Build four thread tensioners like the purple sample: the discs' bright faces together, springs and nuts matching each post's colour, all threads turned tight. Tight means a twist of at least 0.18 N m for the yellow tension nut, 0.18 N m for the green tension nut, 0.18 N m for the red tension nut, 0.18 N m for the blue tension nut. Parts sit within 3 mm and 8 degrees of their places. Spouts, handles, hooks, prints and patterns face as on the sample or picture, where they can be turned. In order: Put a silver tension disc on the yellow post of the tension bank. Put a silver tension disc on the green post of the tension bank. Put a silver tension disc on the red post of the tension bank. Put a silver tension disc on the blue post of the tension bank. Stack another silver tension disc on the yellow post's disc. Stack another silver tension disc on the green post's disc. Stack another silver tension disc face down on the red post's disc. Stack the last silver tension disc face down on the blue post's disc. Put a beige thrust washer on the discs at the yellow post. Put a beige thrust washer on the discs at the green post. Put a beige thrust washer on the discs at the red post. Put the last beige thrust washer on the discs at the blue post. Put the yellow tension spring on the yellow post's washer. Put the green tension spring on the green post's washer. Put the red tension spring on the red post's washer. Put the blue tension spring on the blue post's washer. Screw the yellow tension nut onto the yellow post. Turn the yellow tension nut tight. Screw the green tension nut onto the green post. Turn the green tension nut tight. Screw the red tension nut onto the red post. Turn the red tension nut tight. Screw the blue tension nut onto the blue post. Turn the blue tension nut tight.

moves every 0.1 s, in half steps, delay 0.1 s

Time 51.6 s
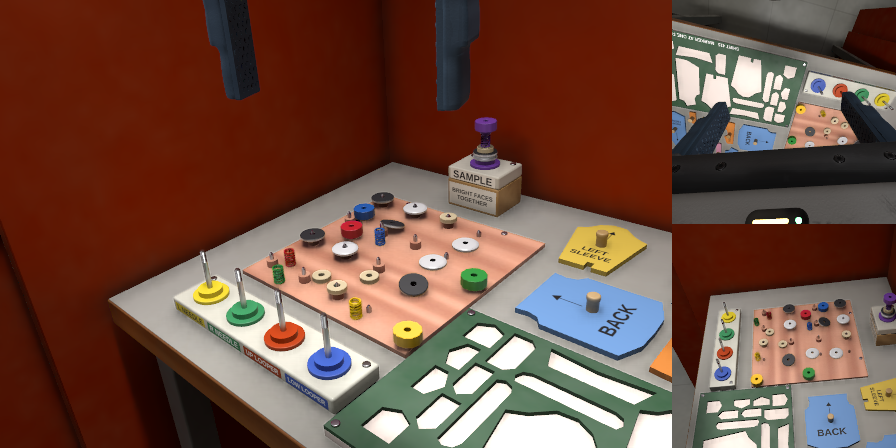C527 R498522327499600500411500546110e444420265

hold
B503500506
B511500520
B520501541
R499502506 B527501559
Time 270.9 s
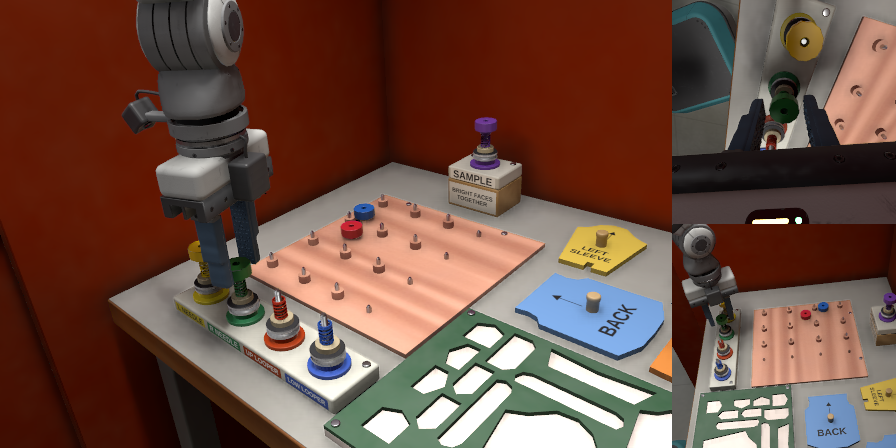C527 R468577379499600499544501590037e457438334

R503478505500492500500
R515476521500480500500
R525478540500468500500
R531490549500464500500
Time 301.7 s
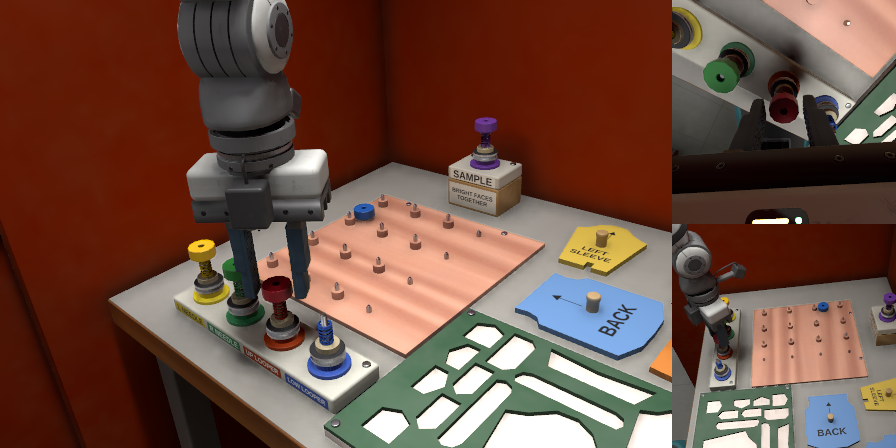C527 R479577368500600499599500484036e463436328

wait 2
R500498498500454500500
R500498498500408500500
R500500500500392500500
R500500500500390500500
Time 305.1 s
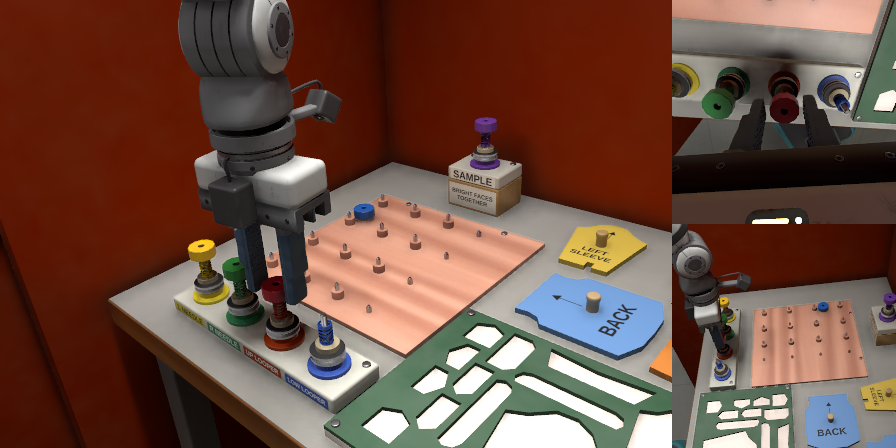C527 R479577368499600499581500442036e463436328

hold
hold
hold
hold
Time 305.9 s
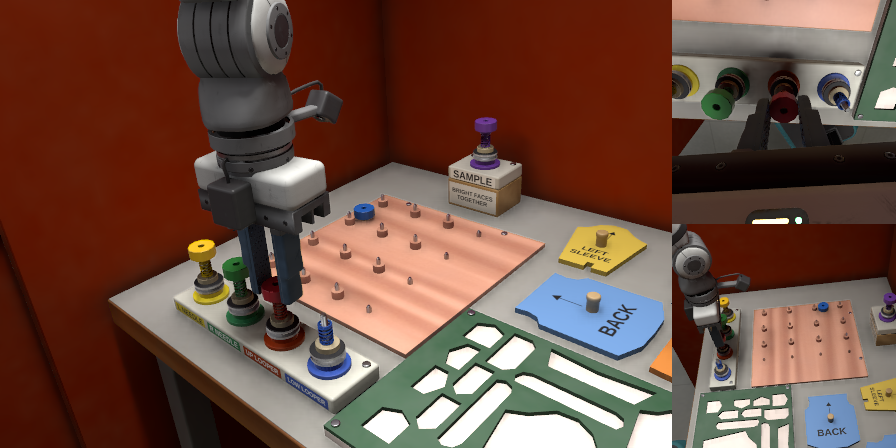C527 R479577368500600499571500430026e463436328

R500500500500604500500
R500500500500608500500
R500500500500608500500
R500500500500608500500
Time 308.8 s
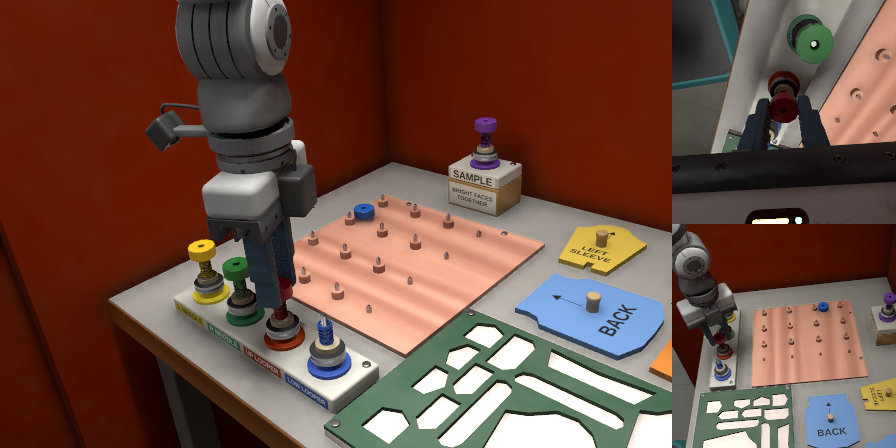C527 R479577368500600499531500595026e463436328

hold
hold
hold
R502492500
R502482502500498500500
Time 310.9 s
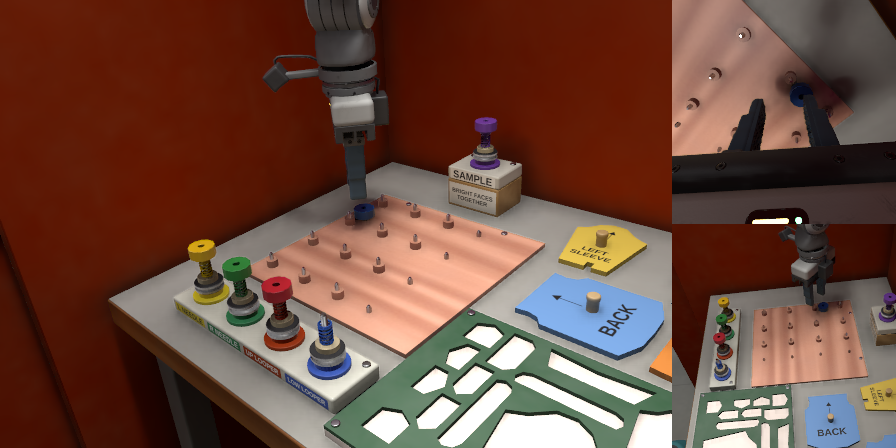C527 R501582434499600499493501600037e474474362

R503518505
R500508500
hold
hold
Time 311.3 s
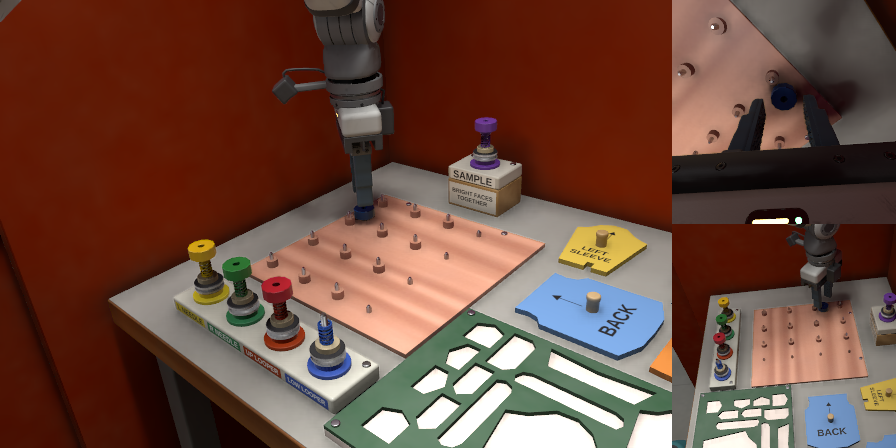C527 R501585436499600500491500600037e474476362

R500498500
hold
R500500500
R500504500
R500510500
R500520500
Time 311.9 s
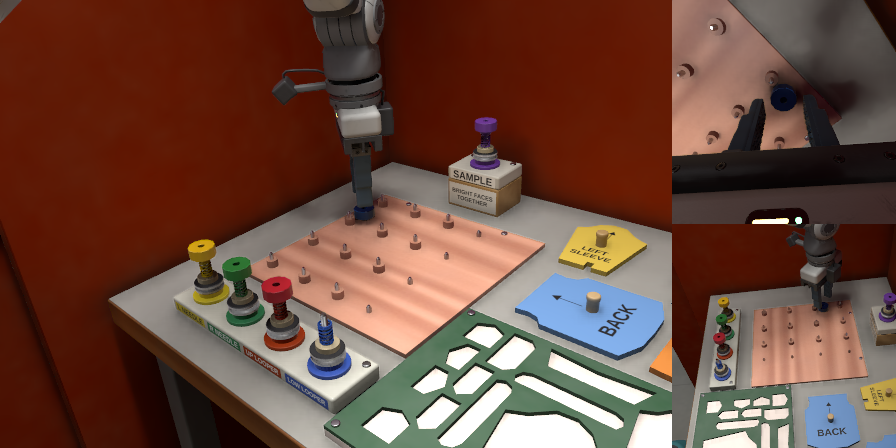C527 R501586436500600500491500600037e475477363

R500524500
R500520500
R500514498
R500508498
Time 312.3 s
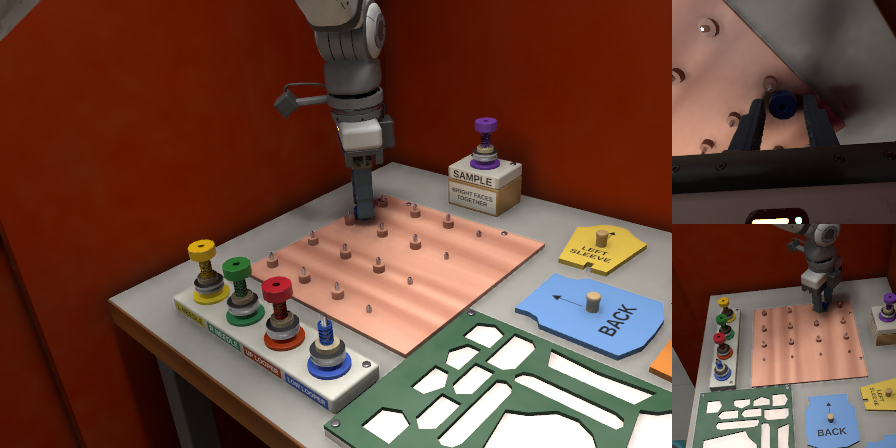C527 R501591436500600500491500600037e475480364

hold
hold
R500498500500500500482
hold
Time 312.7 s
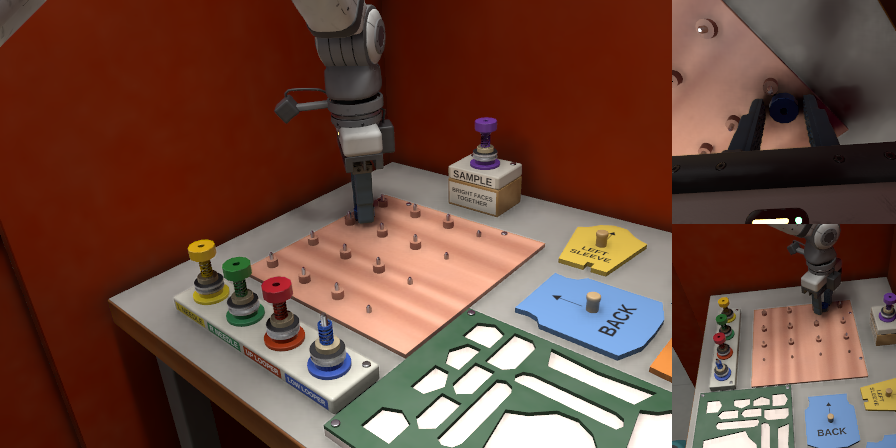C527 R501591436500600500491500600037e475480364

hold
hold
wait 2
R500494500
R500484500500500500490
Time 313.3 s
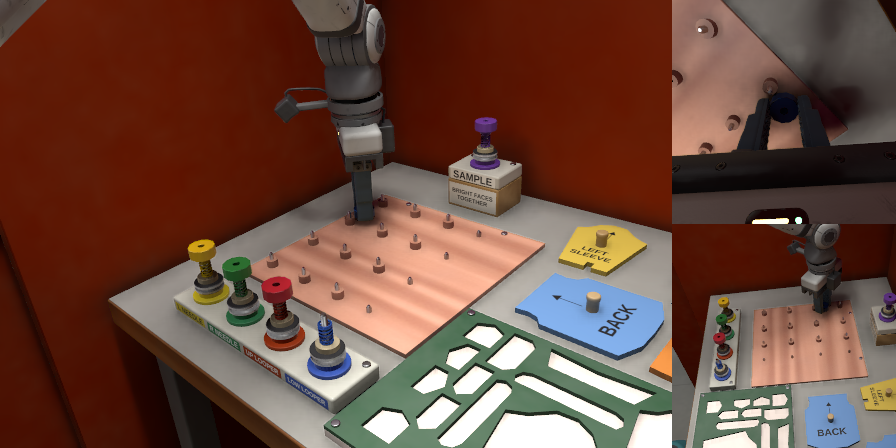C527 R501591436500600500491500600026e475480364

R499464496500498500500
R500444490500492500500
R498434470500482500500
R491438441500474500500
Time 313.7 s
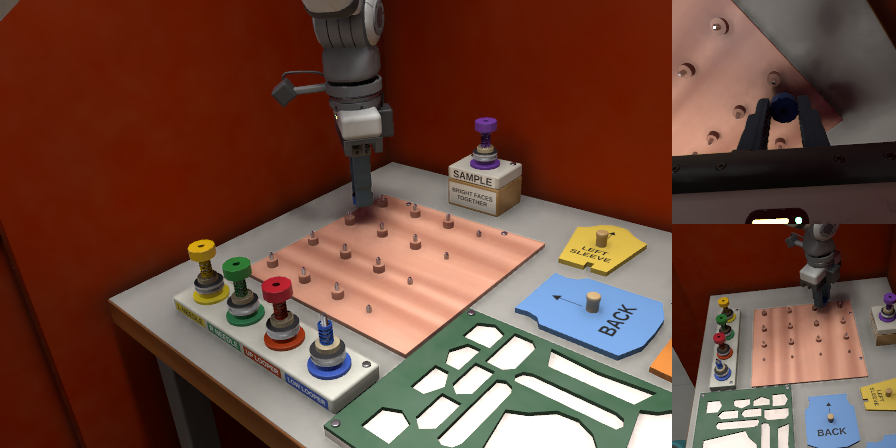C527 R501582434500600500487500599026e474471360

R488452415500468500500
R485470401498466500500
R484486397498466500500
R486492397498466500500
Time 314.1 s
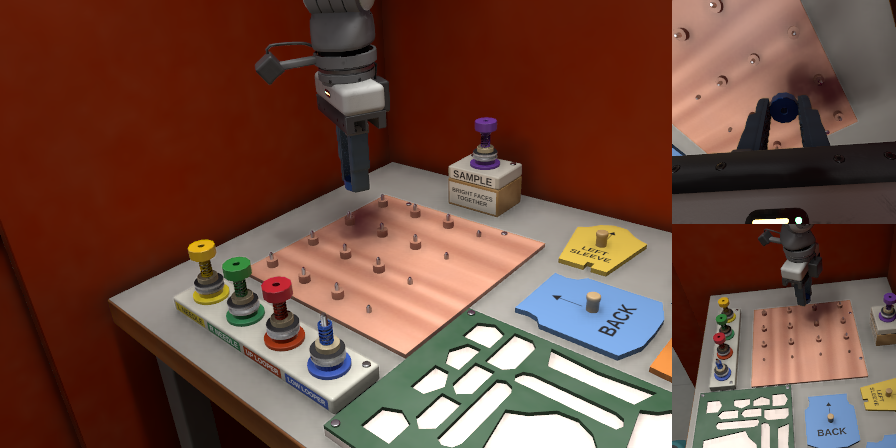C527 R499573416500600500463500593026e472454347

R485492395498466500500
R485492395498466500500
R485494395498466500500
R486494397498468500500
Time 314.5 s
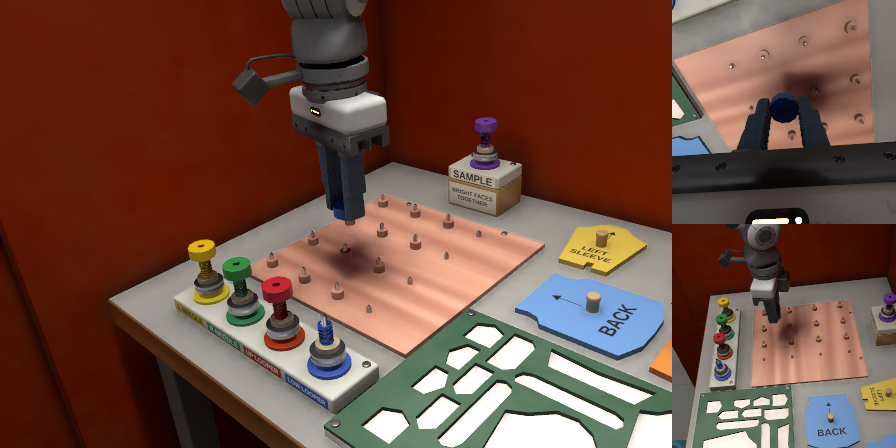C527 R495572393499600500440500580026e470442335

R486492397500468500500
R486492397500466500500
R485496401498468500500
R487500411498470498500
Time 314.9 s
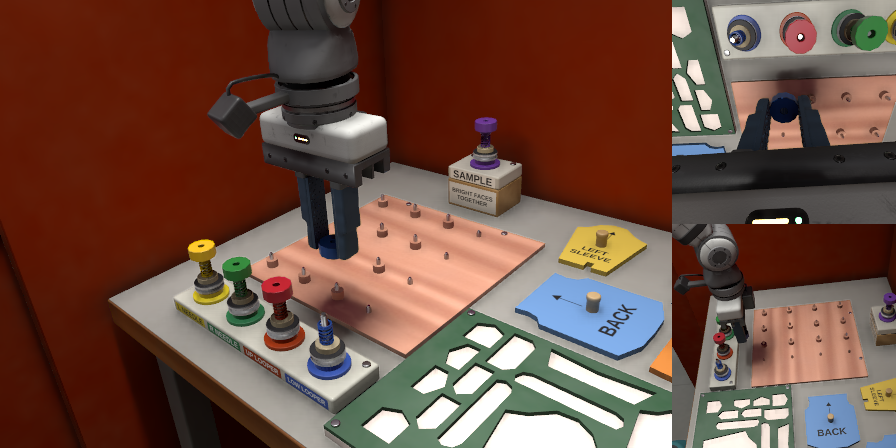C527 R492570370499600500422499563026e468434322

R490506433498476498500
R495512460500486500500
R499514484
R499508494498498500500
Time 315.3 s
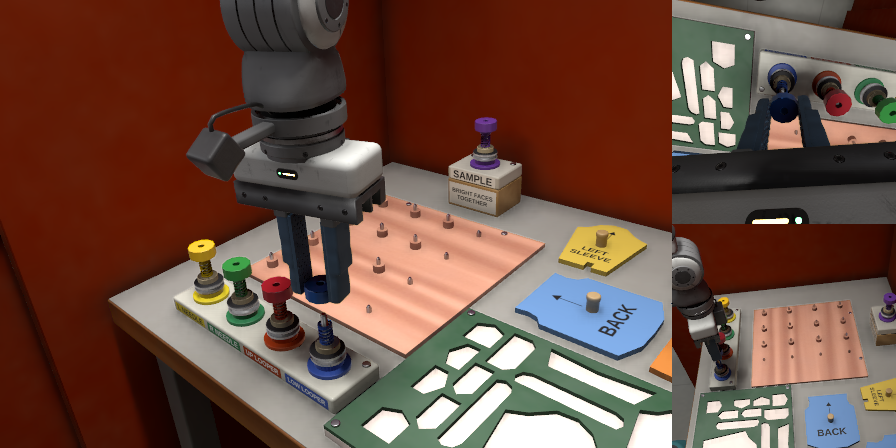C527 R490572357500600500414500551026e468432319

hold
hold
hold
R500502502
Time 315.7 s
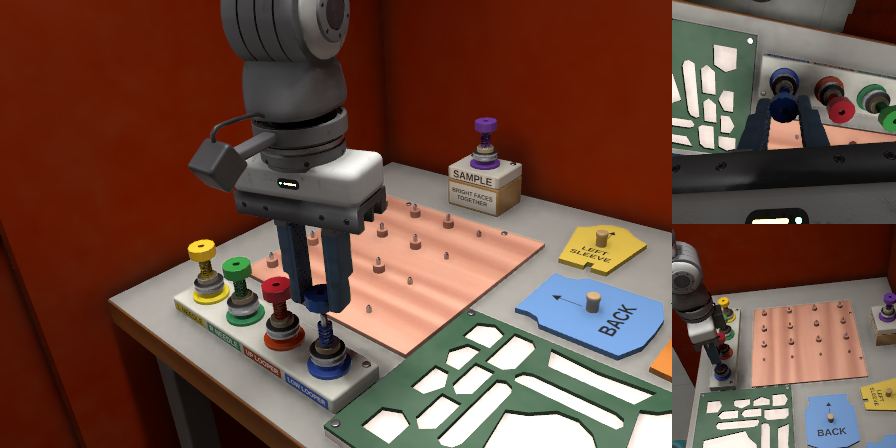C527 R490573357500600499414500550026e468432319

R500504500
R500508500
R500510498
R500510500
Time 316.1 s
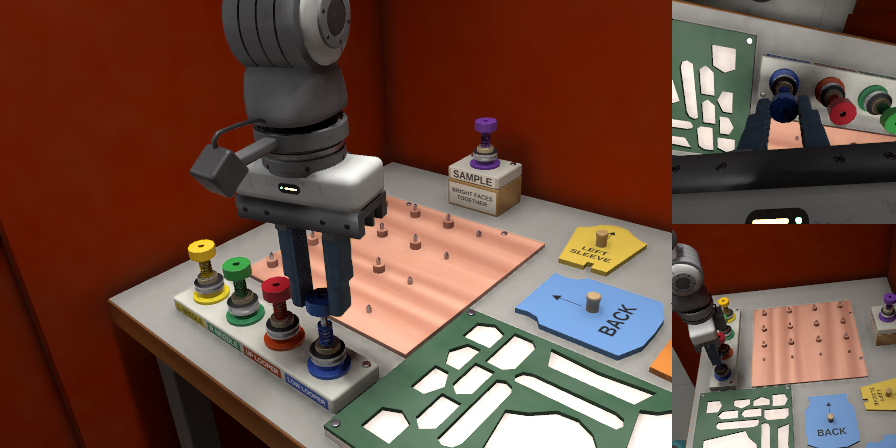C527 R490574357500600499414500550026e469433320

R500510500
R500508500
hold
R500500500
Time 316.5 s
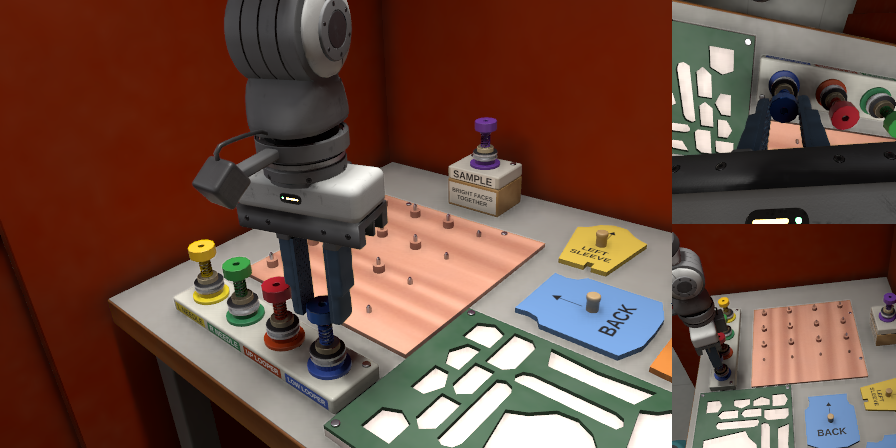C527 R490576357500600499414500550026e469434322

hold
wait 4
R500500500500540500500
R500500500500582500500
R500500500500596500500
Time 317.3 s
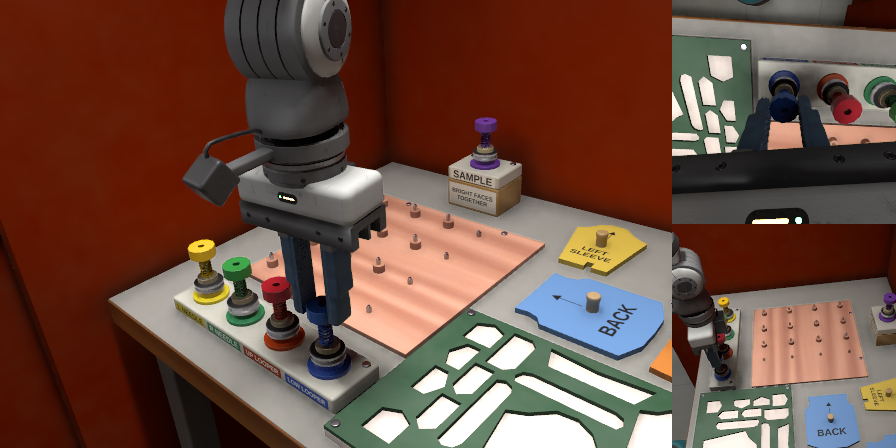C527 R490576357499600499432500574026e469434322

R500500500500596500500
R500500500500596500500
R500502500500596500500
R500502500500596500500
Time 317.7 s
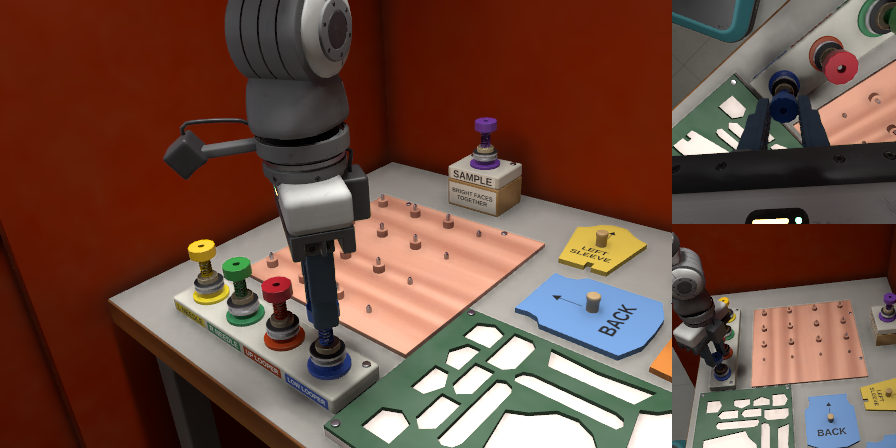C527 R490576357499600499498501600026e469434322

R500502500500596500500
R500502500500596500500
R500502500500596500500
R500502500500596500500
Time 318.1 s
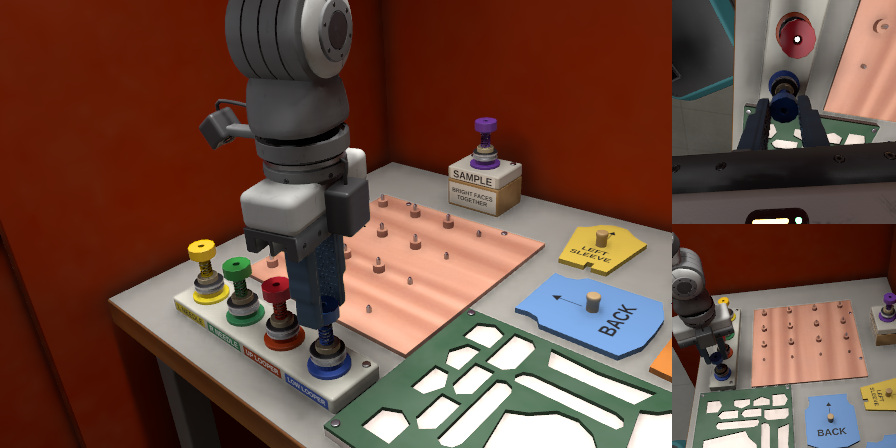C527 R490576357499600500565501576026e469434322

R500502500500596500500
R500502500500596500500
R500502500500596500500
R500502500500596500500
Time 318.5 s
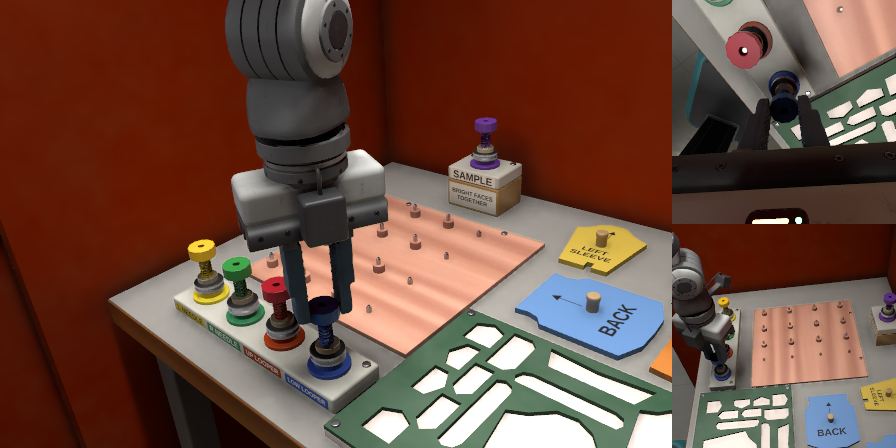C527 R490576357499600500599501513026e469434322

R500502500500590500510
R500502500500556500500
hold
R500498500502502500500
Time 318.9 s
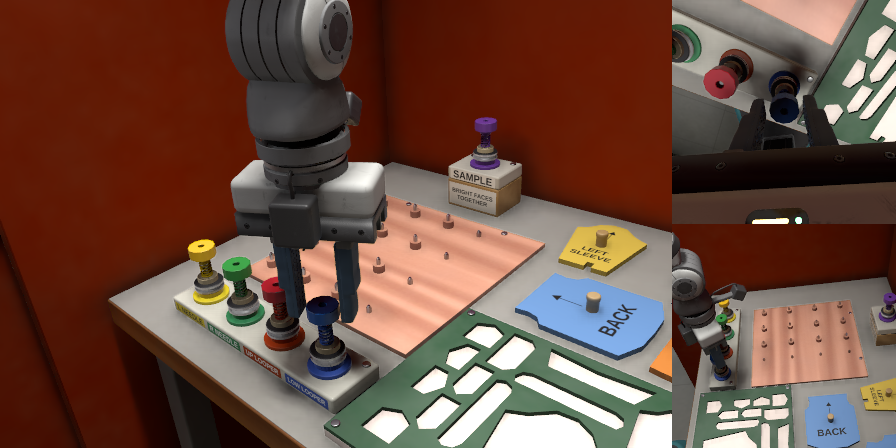C527 R490576357499600500595501470036e469434322

hold
R500500500500500500500
R500500500
hold
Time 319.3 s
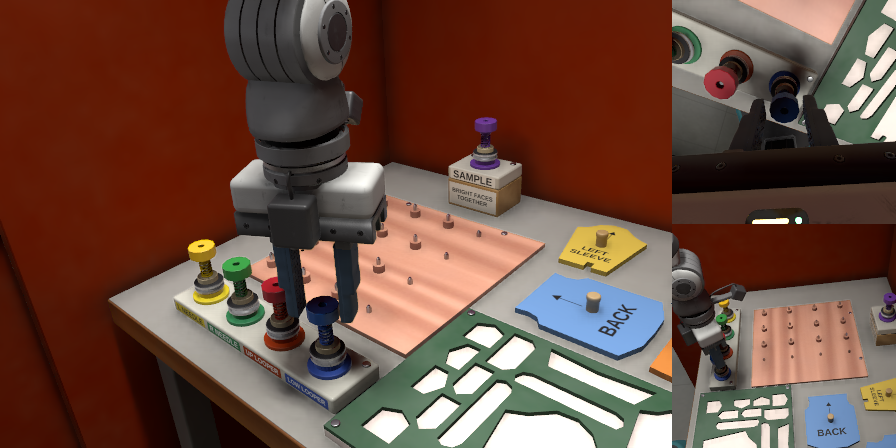C527 R490576357499600500595501470036e469434322

hold
R500500500500454500500
R500500500500408500500
R500500500500392500500
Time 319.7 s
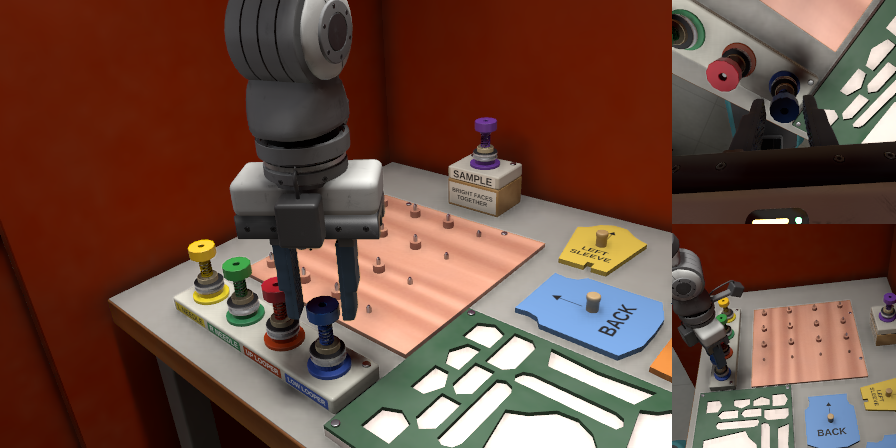C527 R490576357499600500600501504036e469434322

R500500500500390500500
R500500500500390500500
R500500498500390500500
R500500498500390500500
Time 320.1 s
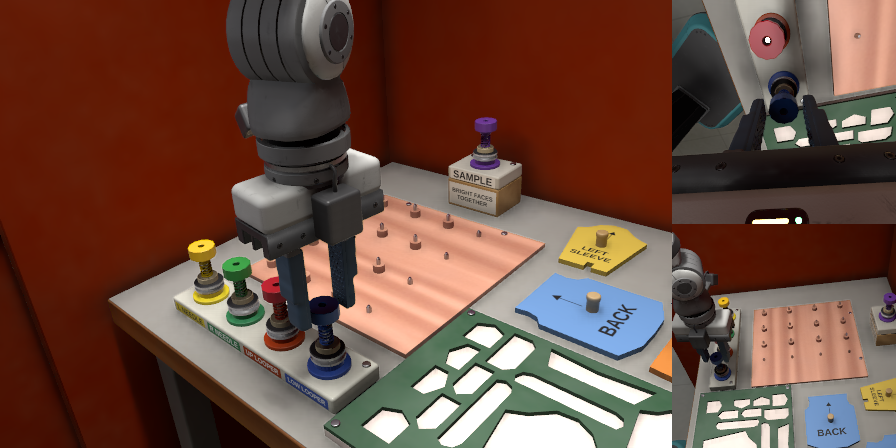C527 R490576357499600500565501576036e470434322

R500500500500390500500
R500500500500390500500
R500500500500390500500
R500500498500392500500
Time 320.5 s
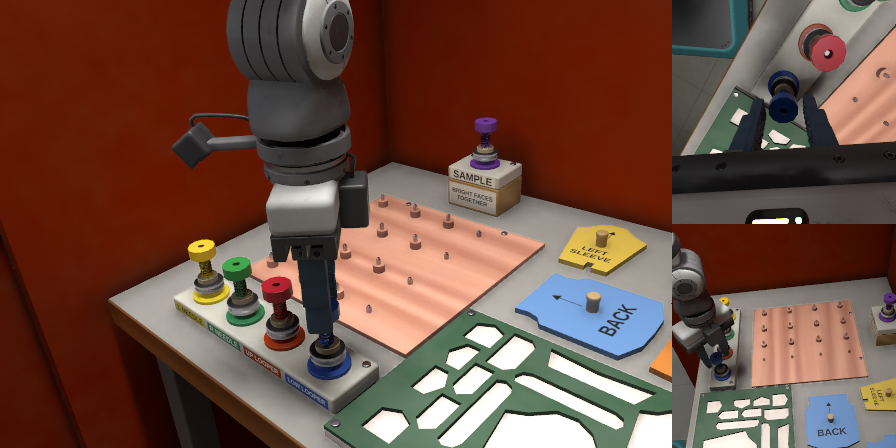C527 R490576357499600499487500599036e470434322

R500500500500392500500
R500498500500390500500
R500498500500390500500
R500500498500390498500
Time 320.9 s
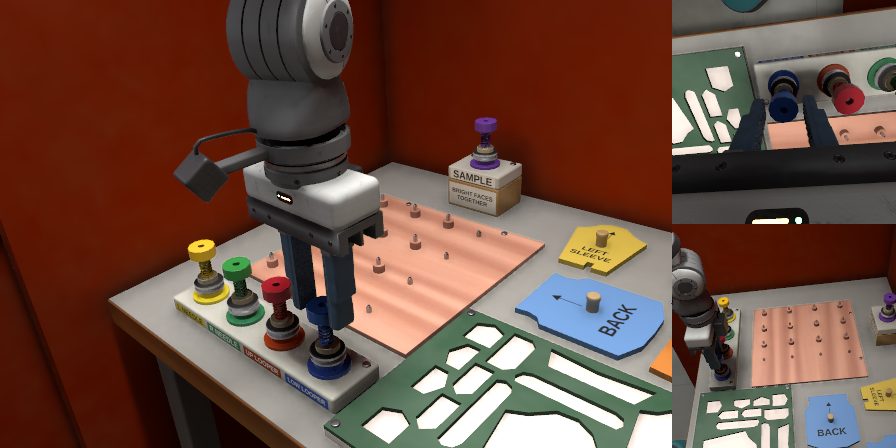C527 R490576357499600499418500558036e469434322

R500500500500390498500
R500500500500390500500
R500500500500392500500
R500500500500392500500
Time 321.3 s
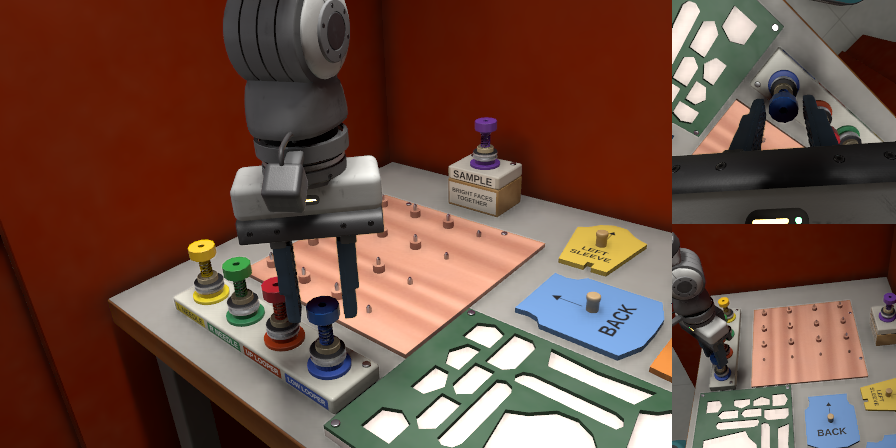C527 R490576357500600499402500479036e469434322

R500500500500390500500
R502500500500390500500
R500500500500390500500
R500500500500390500500
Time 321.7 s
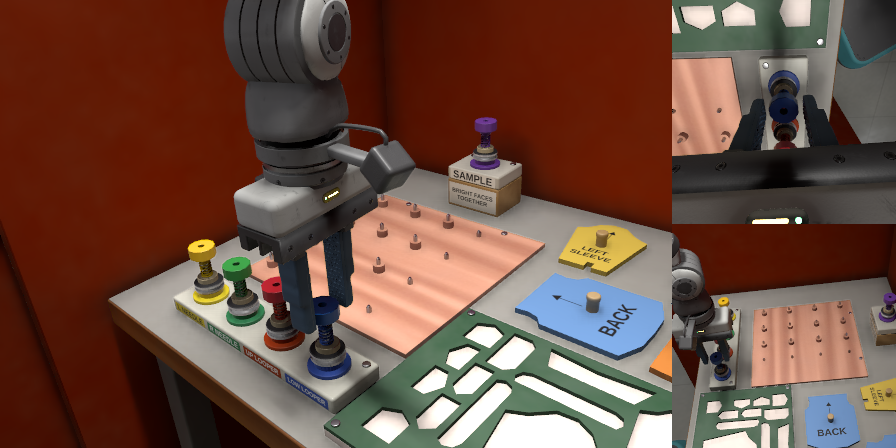C527 R490576357500600500450500413036e469434322

R500500500502390500500
R500500500502392500500
R500498500500392498500
R500498500500390498500
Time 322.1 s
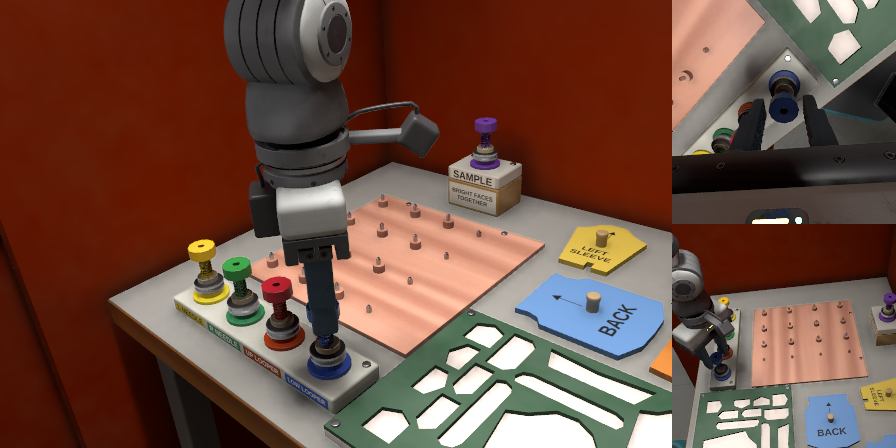C527 R490576357500600500530500405036e469434322

R500500500500398500500
R500500500500436500500
R500500500
R500500500500496500500
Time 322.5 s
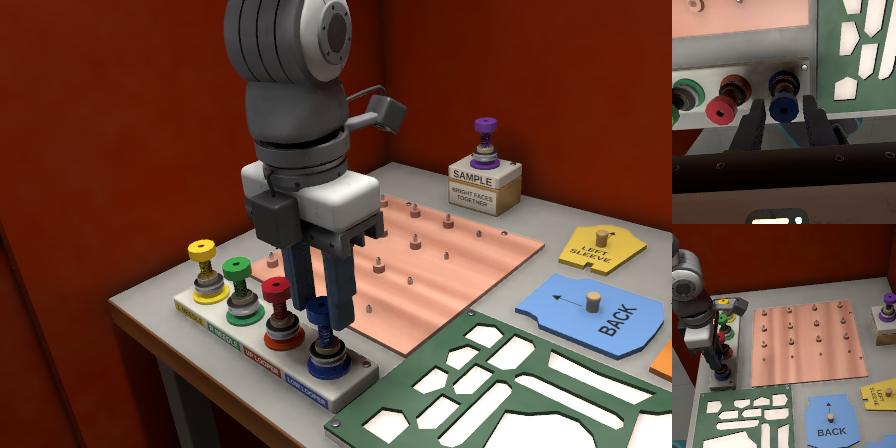C527 R490576357500600500572500430036e469434322

R500500500500500500481
hold
hold
hold
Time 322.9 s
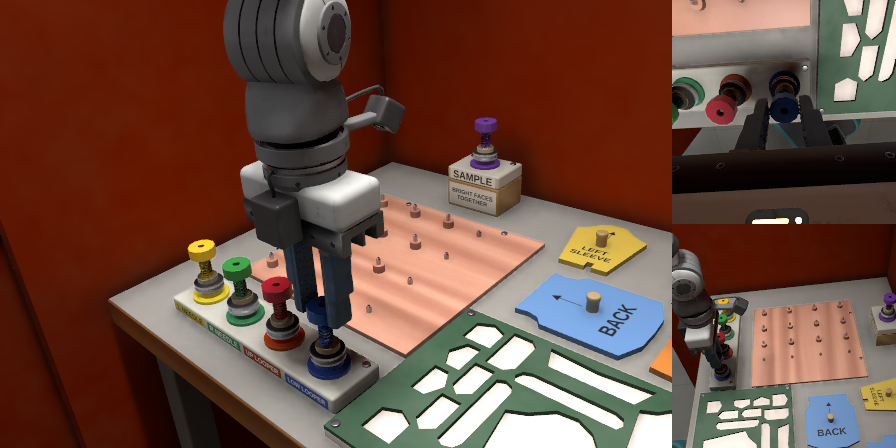C527 R490576357500600500572500430027e469434322

hold
hold
R500498500500508500500
R500500500500546500500
R500500500500588502500
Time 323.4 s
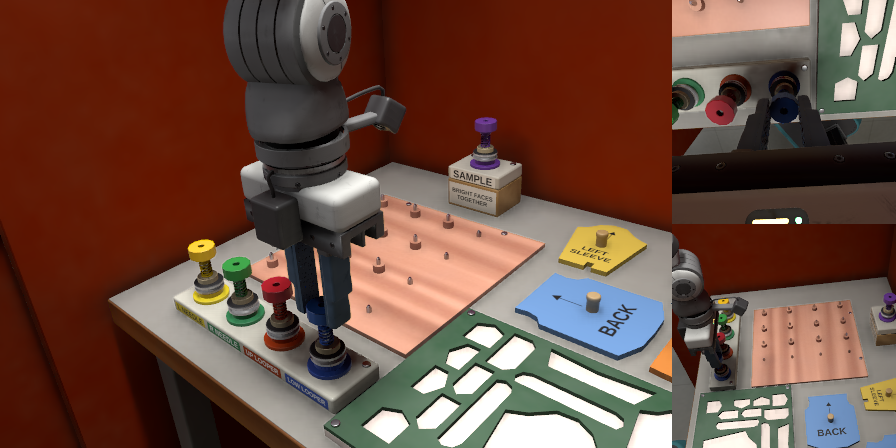C527 R490576357500600500567500425026e469434322

R500500500500606502500
R500500500500608500500
R500500500500610500500
R500500500500610500500
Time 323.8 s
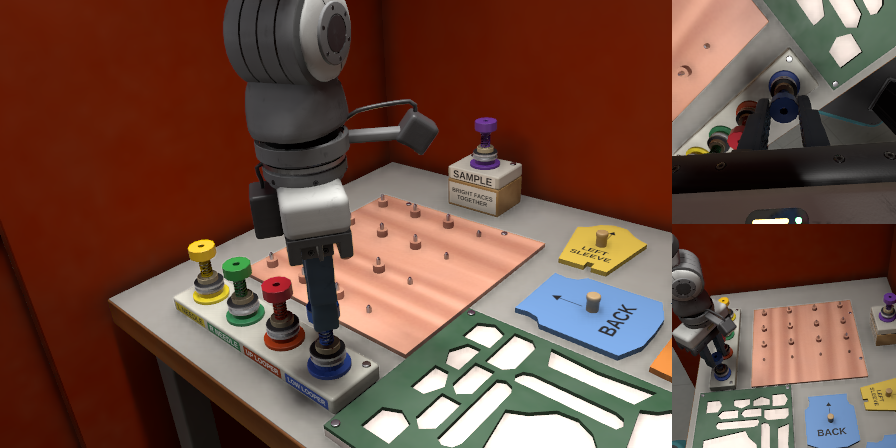C527 R490576357500600500494500400026e469434322

R500500500500610500500
R500500500500610502500
R500500500500610502500
R500500500500610500500
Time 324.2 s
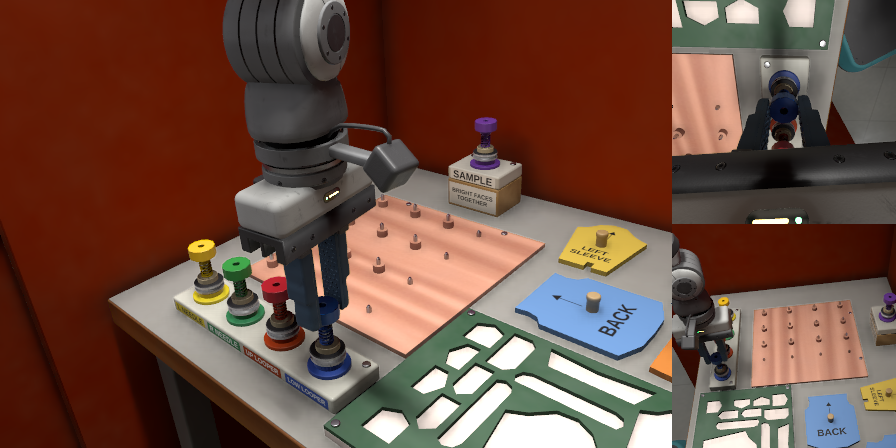C527 R490576357500600500422500437026e469434322

R500500500500610500500
R500500500500610502500
R500500500500608500500
R500500500500608500500
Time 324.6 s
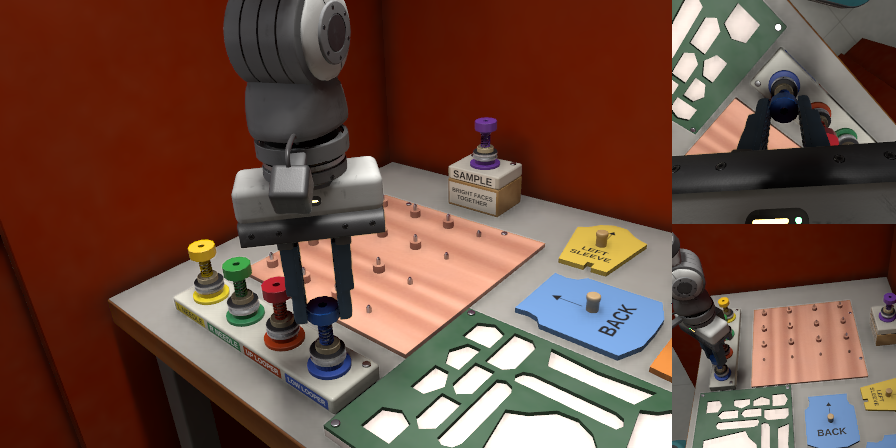C527 R490576357500600499401500515026e469434322

R500500500500610502500
R500500500500610502500
R500500500500610500500
R500500500500610500500
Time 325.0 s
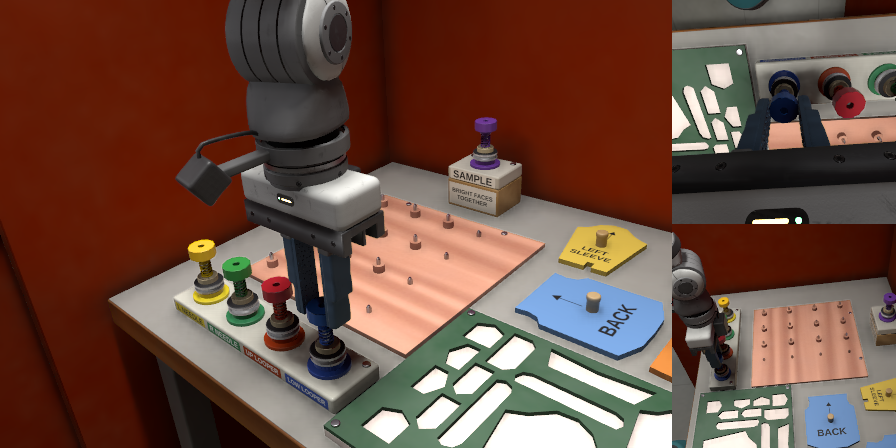C527 R490576357500600499444501583026e470434322

R500500500502610500500
R500500500502610500500
R500500500500610500500
R500500500500610500500
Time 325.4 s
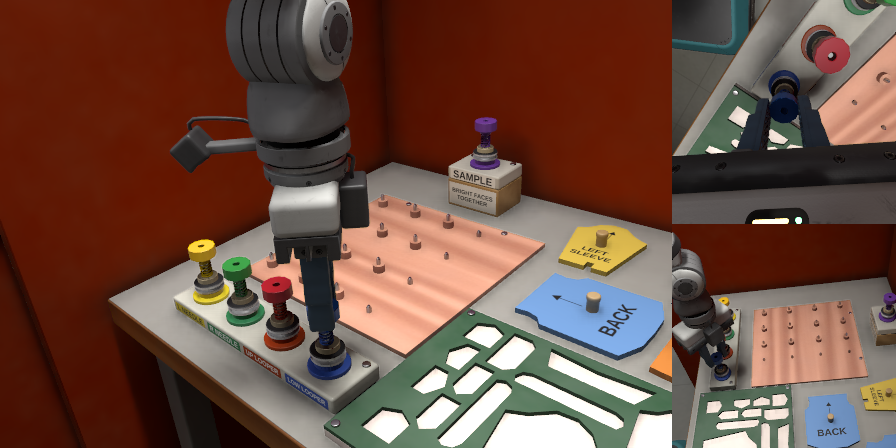C527 R490576357499600499524501597026e470434322

R500500500502610500500
R500500500502610500500
R500500500502610500500
R500500500500610500500
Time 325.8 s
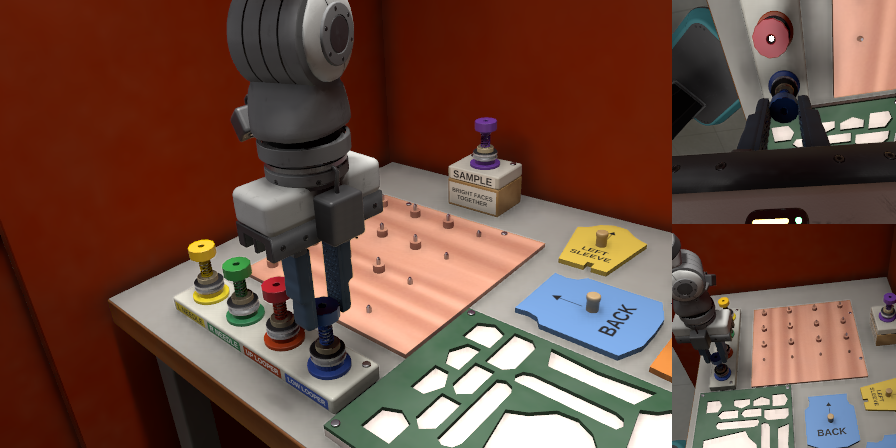C527 R490576357499600500588501548026e470434322

R500500500500608500500
R500500500500602500510
R500500500500564500500
R500498500500522500500
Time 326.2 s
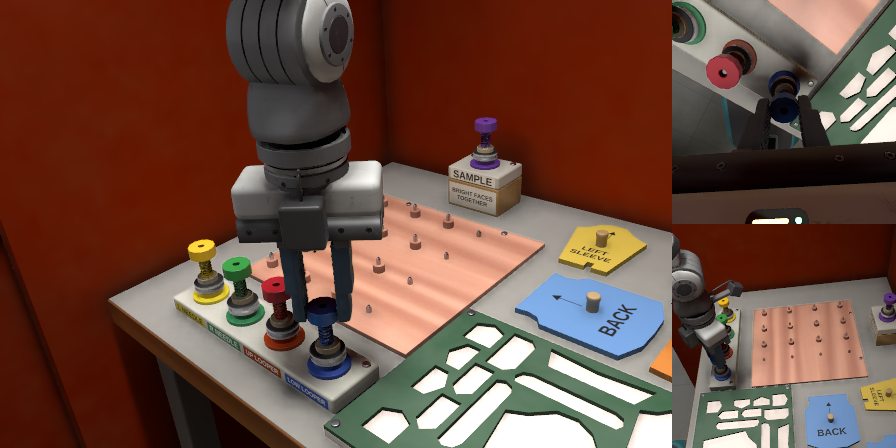C527 R490576357499600500597501474033e470434322

hold
hold
R500500500
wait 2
R500500500500454500500
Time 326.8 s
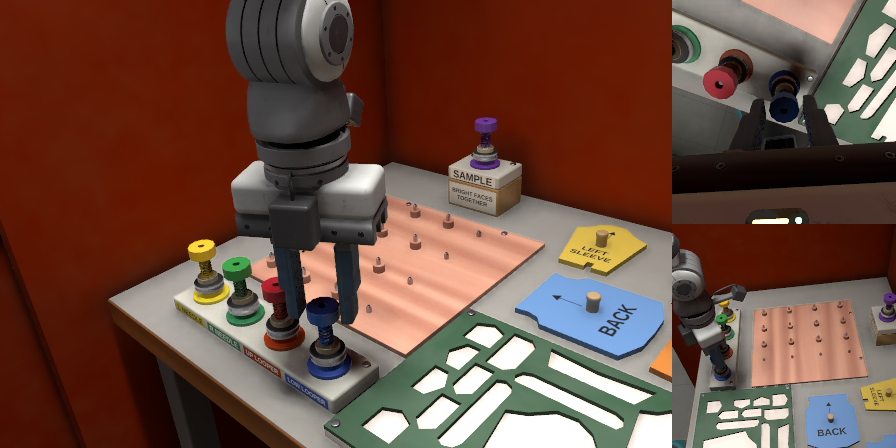C527 R490576357499600500595501470036e470434322

R500500500500408500500
R500500500500392500500
R500500500502390500500
R500500500502390500500
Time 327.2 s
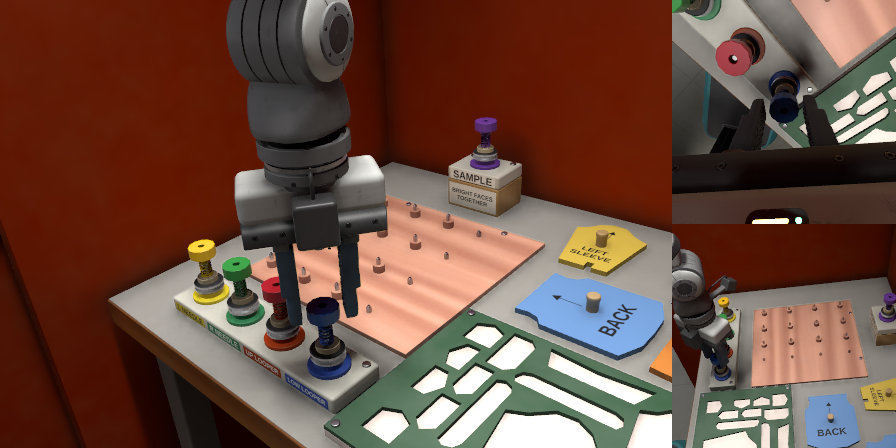C527 R490576357499600500594501534036e470434322

R500500498500390500500
R500500498500390500500
R500500500500392500500
R500498500500392498500
